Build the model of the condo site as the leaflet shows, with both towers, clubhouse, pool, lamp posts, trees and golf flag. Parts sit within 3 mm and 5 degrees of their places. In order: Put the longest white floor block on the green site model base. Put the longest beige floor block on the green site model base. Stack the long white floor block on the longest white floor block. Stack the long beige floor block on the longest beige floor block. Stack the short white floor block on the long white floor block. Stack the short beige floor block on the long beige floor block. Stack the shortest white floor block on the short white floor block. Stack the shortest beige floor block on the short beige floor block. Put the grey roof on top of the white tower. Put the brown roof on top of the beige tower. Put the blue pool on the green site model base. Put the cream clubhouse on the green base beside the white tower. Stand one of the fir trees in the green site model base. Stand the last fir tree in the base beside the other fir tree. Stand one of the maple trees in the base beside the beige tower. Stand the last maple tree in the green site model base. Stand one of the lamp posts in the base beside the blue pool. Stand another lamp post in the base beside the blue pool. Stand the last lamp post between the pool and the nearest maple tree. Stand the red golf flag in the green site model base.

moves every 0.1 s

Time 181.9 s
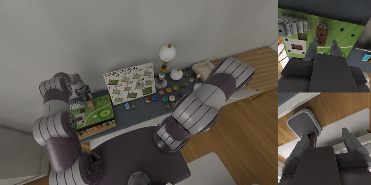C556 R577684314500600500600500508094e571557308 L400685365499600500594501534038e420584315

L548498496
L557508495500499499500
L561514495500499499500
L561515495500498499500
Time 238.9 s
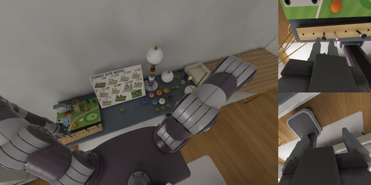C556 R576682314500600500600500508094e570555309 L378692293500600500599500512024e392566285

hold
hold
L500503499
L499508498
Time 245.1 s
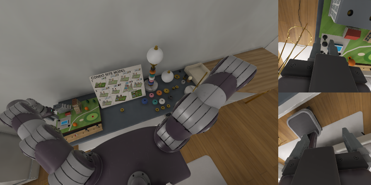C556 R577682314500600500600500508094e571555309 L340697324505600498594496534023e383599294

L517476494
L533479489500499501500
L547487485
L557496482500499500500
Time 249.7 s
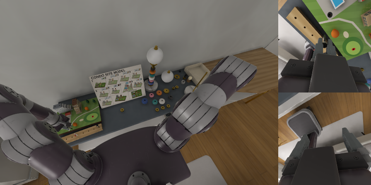C556 R577682314500600500600500508094e571555309 L375689306501600500537500593014e394567291

L445498503500459501500
L446498503501459501500
L453499502501465501500
L466499501500474501500
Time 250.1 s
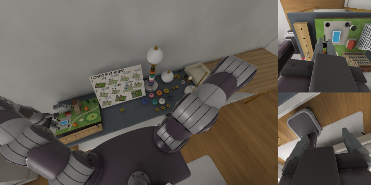C556 R577682314500600500600500508094e571555309 L352689307501600500480500598014e386574286

L480499501500485501500
L492499500500494501500
hold
hold
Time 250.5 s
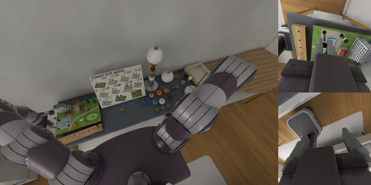C556 R577682314500600500600500508094e571555309 L347689308500600500466500594014e384577286

hold
L501508500
L501515500501500500500
L501515499
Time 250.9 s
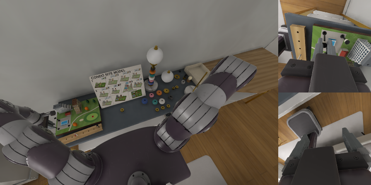C556 R576682314500600500600500508094e570555309 L347692308500600500466500594014e384579286

L500509499
L500505499
L501504499
L501504499
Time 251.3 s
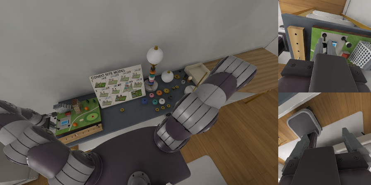C556 R577682314500600500600500508094e571555309 L347696308500600500466499594014e383582287

L501504500
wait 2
L500499499
hold
L500500499
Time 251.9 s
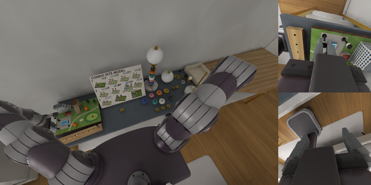C556 R577682314500600500600500508094e571555309 L347697308500600501466499594014e382583287

L500505497502500499500
L499509496504500498500
L499506497
L500501498501500500510
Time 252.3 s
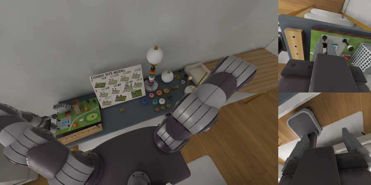C556 R576682314500600500600500508094e571555309 L347700307502600504466496594014e381585285

hold
hold
hold
hold
hold
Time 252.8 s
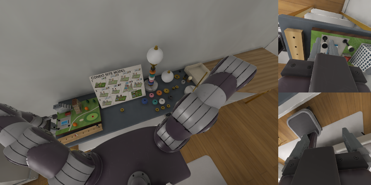C556 R577682314500600500600500508094e571555309 L347700307501600504466496594024e381585285

L501489499
L502478500
L508467500
L518464500
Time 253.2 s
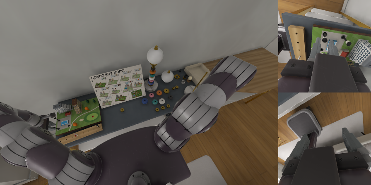C556 R577682314500600500600500508094e571555309 L348692307501600505466496594024e383578284

L537477502499500500500
L555493503498499500500
L563502503
L564505503498499500500
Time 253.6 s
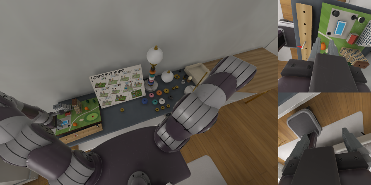C556 R577682314500600500600500508094e570555309 L368686308500600503465497594024e393566288

L564506503
L565506503498499500500
L565506503
L565506504
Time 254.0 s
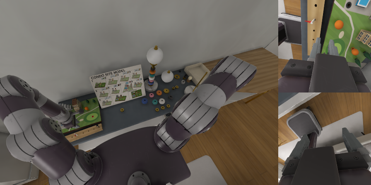C556 R576682314500600500600500508094e570555309 L396689310499600500464500593024e406564298

L564505504500499499500
L562505503500499499500
L550505501
L533503501
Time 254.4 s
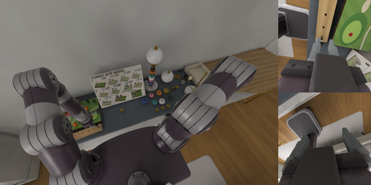C556 R576682314500600500600500508094e570555308 L420691311499600500463500593024e422564307

L516501500
hold
L500500499
hold
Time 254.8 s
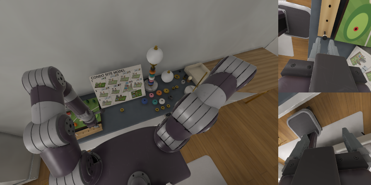C556 R576682314500600500600500508094e570555309 L425692312500600500463500593024e426564309

hold
hold
L498503499
L497507498501499500500
